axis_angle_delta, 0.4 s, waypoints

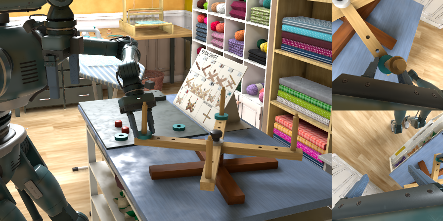R 353 -326 360, 0 0 -100, 0 100 0, 110. L 457 26 113, 31 -39 -87, -77 -64 1, 47. Base. Camera 744 -1242 634, -16 93 -33, 99 17 0

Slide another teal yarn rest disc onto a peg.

right position: 0.1 0.0 0.0; rotation: -0.78 0.61 -0.15 0.1
left position: 6.8 14.8 0.0; rotation: 0.32 -0.82 0.48 0.4; gripper: 3.8
base: 0.0 0.0 0.0
